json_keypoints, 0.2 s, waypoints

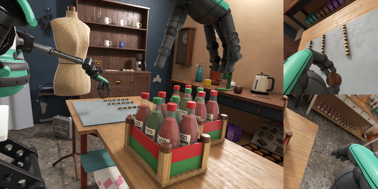R 354 -423 359, 0 1 -100, 94 -35 -1, 96, tips 15 -12 123, 21 106 124, 4 106 125, -13 107 122, -28 104 102. L 549 421 109, 0 0 -100, -97 -24 0, 25, tips 15 -27 124, 24 -67 125, 5 -68 125, -11 -43 56, -22 -42 51. Base. Camera 93 -646 368, 57 80 -21, 82 -57 6
{"right": {"points": [355.0, -424.1, 479.2, 300.1, -402.6, 359.7, 408.6, -443.5, 358.8], "thumb": [15.0, -12.0, 123.1], "index": [21.1, 105.7, 124.2], "middle": [4.0, 106.2, 125.3], "ring": [-12.5, 106.7, 121.6], "little": [-28.1, 104.4, 102.2]}, "left": {"points": [549.0, 420.6, 228.9, 527.3, 415.6, 108.8, 570.8, 426.5, 108.9], "thumb": [15.2, -27.5, 123.6], "index": [23.7, -66.9, 124.8], "middle": [5.5, -67.8, 124.7], "ring": [-10.6, -43.3, 55.7], "little": [-21.9, -41.7, 51.0]}, "base": [0.0, 0.0, 0.000]}

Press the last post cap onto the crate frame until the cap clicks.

{"right": {"points": [353.9, -424.8, 479.9, 300.3, -403.4, 359.7, 408.8, -444.3, 360.0], "thumb": [14.9, -11.9, 123.1], "index": [21.1, 105.6, 124.3], "middle": [3.9, 106.2, 125.3], "ring": [-12.6, 106.7, 121.6]}, "left": {"points": [566.9, 275.3, 249.1, 552.5, 274.8, 129.0, 582.5, 274.7, 129.2], "thumb": [16.2, -43.5, 119.2], "index": [22.8, -60.4, 122.8], "middle": [6.4, -60.3, 121.7], "ring": [-10.8, -43.7, 55.4], "little": [-21.4, -41.7, 51.2]}, "base": [-0.2, 0.2, 0.001]}
